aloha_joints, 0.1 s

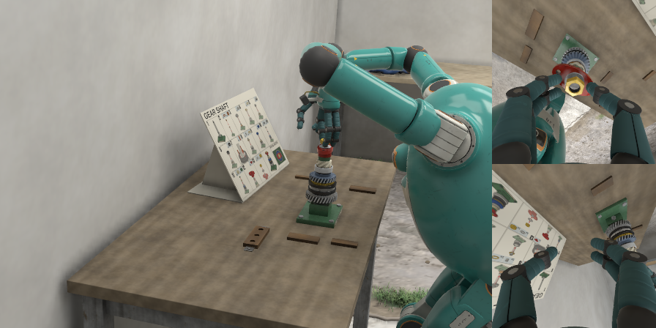R joints 90 97 -60 114 -57 58 63, 481 -228 206, 19 57 -80, -88 45 11, 50, tips 0 -34 145, 12 33 146, -12 34 147. L joints 137 47 -85 109 -62 84 31, 381 3 237, -2 1 -100, 53 -85 -2, 36, tips 0 27 146, 12 -26 146, -12 -26 146. Torso joints 411. Camera 60 1807 766, 28 -91 -32, -95 -30 3
[2.389, 0.817, -1.477, 1.905, -1.085, 1.464, 0.543, 0.29, 0.000, 0.027, 0.146, 0.012, -0.026, 0.146, -0.012, -0.026, 0.146, 1.571, 1.700, -1.052, 1.996, -0.988, 1.009, 1.107, 0.40, 0.000, -0.034, 0.145, 0.012, 0.033, 0.146, -0.012, 0.034, 0.147, 0.411]

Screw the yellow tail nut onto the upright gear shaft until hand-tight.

[2.449, 0.825, -1.551, 1.912, -1.051, 1.405, 1.010, 0.29, 0.000, 0.028, 0.146, 0.012, -0.025, 0.146, -0.012, -0.026, 0.146, 1.572, 1.701, -1.052, 1.996, -0.988, 1.009, 1.107, 0.40, 0.000, -0.034, 0.145, 0.012, 0.033, 0.147, -0.012, 0.034, 0.147, 0.410]
